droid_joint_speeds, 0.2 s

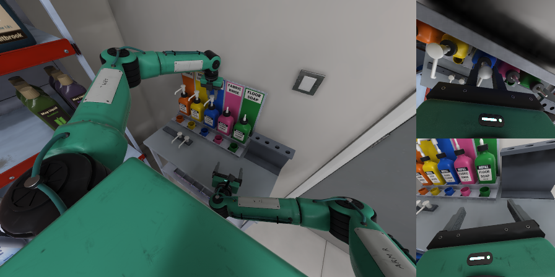R joints 57 0 -117 102 -20 -94 -72, 463 145 108, 92 25 -29, 26 -96 0, 100. L joints 95 47 -106 70 93 -73 36, 737 418 254, 14 3 -99, 23 -97 1, 30. Torso joints 706. Base. Camera 120 44 733, 54 35 -76, 55 -84 0

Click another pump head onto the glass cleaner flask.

[0.00, 0.00, 0.00, 0.00, 0.00, 0.00, 0.00, 0.09, 0.00, 0.00, 0.00, 0.00, 0.00, 0.00, 0.00, 0.81, -0.001, 0.000, 0.000, 0.00]
